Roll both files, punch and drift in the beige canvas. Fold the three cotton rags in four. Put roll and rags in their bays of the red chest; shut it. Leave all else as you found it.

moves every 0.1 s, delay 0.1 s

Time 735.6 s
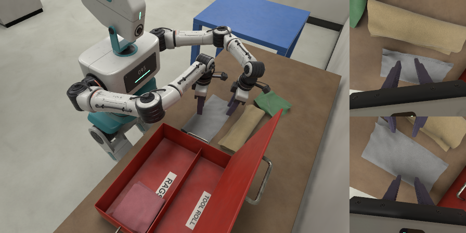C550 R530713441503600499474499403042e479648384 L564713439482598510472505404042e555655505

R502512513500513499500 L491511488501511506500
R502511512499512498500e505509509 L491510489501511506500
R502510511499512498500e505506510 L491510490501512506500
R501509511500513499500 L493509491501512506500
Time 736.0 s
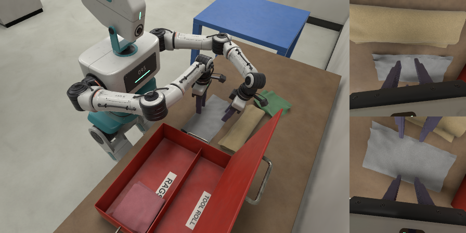C550 R531718447504600497456499410042e482651389 L559718434475595516455503411042e554659496

R502507508500513499500 L494507493501512506500
R501506506500511499500 L495506495501510505500
R501503503500506499500 L497503497500506503500
R500501501
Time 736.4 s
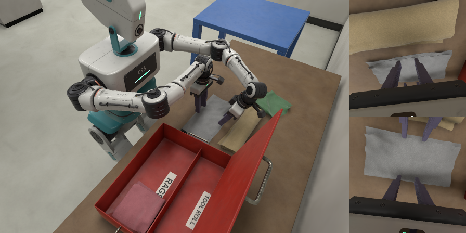C550 R532721450505600496441499420042e483652393 L557721432470593522441500419042e552661488

hold
hold
R500503500 L501503500
R500506500 L500506500
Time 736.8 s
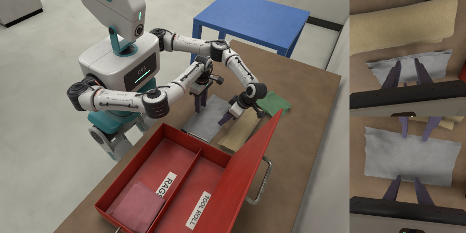C550 R532721450505600496440500420042e483652393 L557721431469593522440499420042e551662487

R500509500 L500509500
R500509500 L500510500e500501500
R500508500 L500509500
R500507500 L500506500
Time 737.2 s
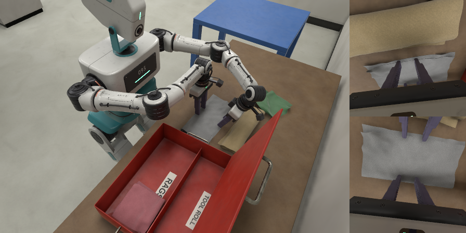C550 R532725450505600496441500420042e484653393 L557725432470593522441499420042e551663487

R500506500 L499506500
R500505500 L500504500
L500503500
hold
